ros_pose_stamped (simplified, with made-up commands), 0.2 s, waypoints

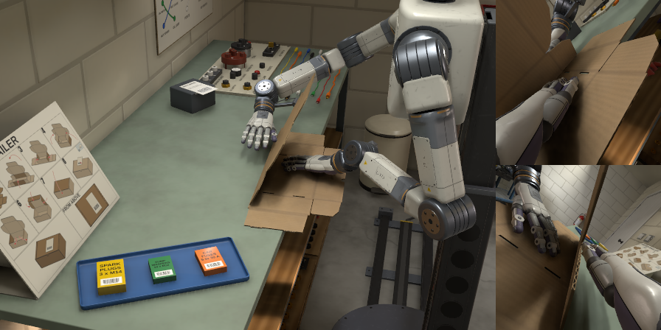R 483 -107 838, -6 45 -89, -10 89 45, 27, tips 50 107 73, 27 144 96, 5 153 102, -18 145 97, -40 123 85. L 312 -33 797, 23 -11 -97, -86 44 -26, 33, tips 55 -104 74, 27 -147 92, 4 -158 95, -18 -148 93, -40 -123 85. Base. Camera 100 1541 1704, 22 -85 -47, -97 -26 1
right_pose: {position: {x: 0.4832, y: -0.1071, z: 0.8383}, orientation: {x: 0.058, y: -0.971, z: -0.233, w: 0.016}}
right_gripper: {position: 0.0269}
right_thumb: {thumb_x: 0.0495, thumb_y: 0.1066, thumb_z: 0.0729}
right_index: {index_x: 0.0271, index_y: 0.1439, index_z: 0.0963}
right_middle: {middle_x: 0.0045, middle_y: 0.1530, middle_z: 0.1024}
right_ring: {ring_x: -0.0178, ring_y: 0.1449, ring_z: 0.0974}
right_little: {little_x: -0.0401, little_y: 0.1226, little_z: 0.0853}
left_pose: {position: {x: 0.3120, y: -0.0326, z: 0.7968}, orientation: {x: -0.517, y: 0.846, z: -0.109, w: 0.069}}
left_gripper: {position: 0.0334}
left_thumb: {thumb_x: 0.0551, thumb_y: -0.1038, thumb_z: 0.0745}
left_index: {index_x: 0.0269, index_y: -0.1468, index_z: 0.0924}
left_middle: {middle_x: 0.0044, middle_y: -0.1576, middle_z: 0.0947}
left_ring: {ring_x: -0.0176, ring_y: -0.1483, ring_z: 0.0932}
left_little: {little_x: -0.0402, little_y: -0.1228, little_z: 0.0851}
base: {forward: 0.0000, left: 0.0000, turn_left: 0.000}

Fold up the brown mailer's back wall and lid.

right_pose: {position: {x: 0.4643, y: -0.1088, z: 0.8249}, orientation: {x: 0.058, y: -0.976, z: -0.211, w: 0.013}}
right_gripper: {position: 0.0294}
right_thumb: {thumb_x: 0.0595, thumb_y: 0.1036, thumb_z: 0.0729}
right_index: {index_x: 0.0266, index_y: 0.1430, index_z: 0.0971}
right_middle: {middle_x: 0.0045, middle_y: 0.1537, middle_z: 0.1015}
right_ring: {ring_x: -0.0178, ring_y: 0.1447, ring_z: 0.0975}
right_little: {little_x: -0.0402, little_y: 0.1226, little_z: 0.0853}
left_pose: {position: {x: 0.3088, y: -0.0307, z: 0.7881}, orientation: {x: -0.518, y: 0.849, z: -0.089, w: 0.055}}
left_gripper: {position: 0.0184}
left_thumb: {thumb_x: 0.0551, thumb_y: -0.1038, thumb_z: 0.0744}
left_index: {index_x: 0.0269, index_y: -0.1411, index_z: 0.1001}
left_middle: {middle_x: 0.0044, middle_y: -0.1506, middle_z: 0.1037}
left_ring: {ring_x: -0.0176, ring_y: -0.1403, ring_z: 0.1022}
left_little: {little_x: -0.0399, little_y: -0.1223, little_z: 0.0858}
base: {forward: 0.0000, left: 0.0002, turn_left: 0.000}
